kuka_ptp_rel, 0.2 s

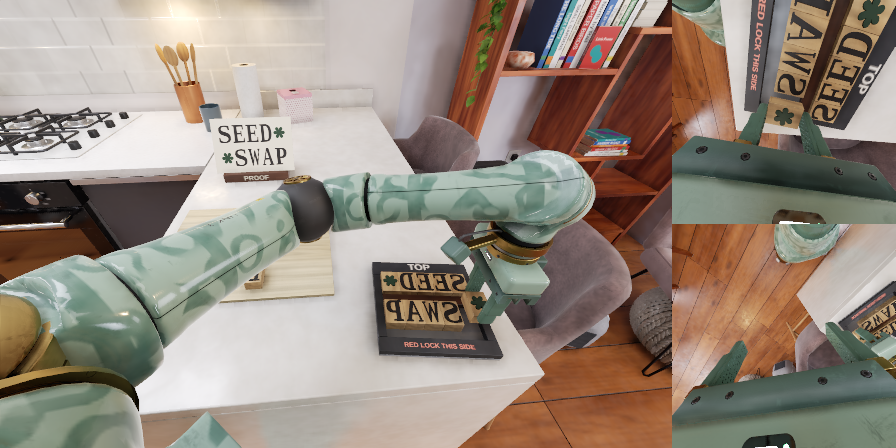R joints 125 56 -78 125 -110 138 -157, 342 -231 254, 0 0 -100, 0 100 0, 110. L joints 87 8 -72 85 123 -131 62, 493 -4 64, 0 0 -100, 85 52 0, 45. Torso joints 298. Base. Head 34 39. Camera 153 47 434, 64 43 -63, 56 -83 0

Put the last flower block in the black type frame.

L: PTP_REL {A1 -1.67, A2 -0.34, A3 1.20, A4 -0.11, A5 -1.06, A6 -1.24, A7 0.30}
L: GRIP(34.8)
